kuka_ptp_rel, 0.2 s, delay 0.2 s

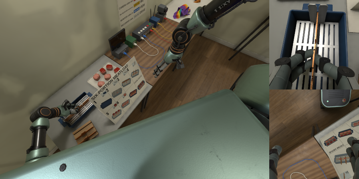R joints -34 146 125 -62 31 128, 401 -327 332, 0 0 -100, 0 100 0, 126, tips 0 -75 146, 12 74 147, -12 74 147. L joints 0 23 83 49 -66 23, 484 297 63, 32 -39 -86, -83 -55 -6, 0, tips 0 6 145, 12 -7 146, -12 -7 146. Torso joints 876. Base. Camera 113 -22 818, 43 -16 -89, -35 -94 0

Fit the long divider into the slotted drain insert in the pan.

R: PTP_REL {A1 -0.02, A2 0.05, A3 -0.03, A4 0.09, A5 -0.02, A6 -0.06}
L: PTP_REL {A1 0.05, A2 0.01, A3 -0.08, A4 0.02, A5 0.00, A6 -0.04}
L: SET_thumb({thumb_x 0.0, thumb_y 3.3, thumb_z 3.0})
L: SET_index({index_x 0.0, index_y -2.4, index_z 1.9})
L: SET_middle({middle_x 0.0, middle_y -1.9, middle_z 1.3})
